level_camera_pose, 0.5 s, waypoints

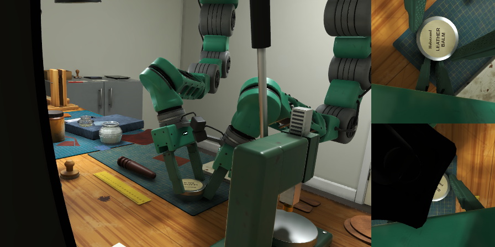R 26 286 621, 32 92 -22, -56 -1 -83, 73. L 64 312 617, -37 93 8, 21 0 98, 14. Camera 1076, 1 23 97, 100 -5 0
R506572405532592478444499417073 L516578404463593508521500598014

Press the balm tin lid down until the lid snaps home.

R507575406532592478444500417064 L515578405462592508521500598014
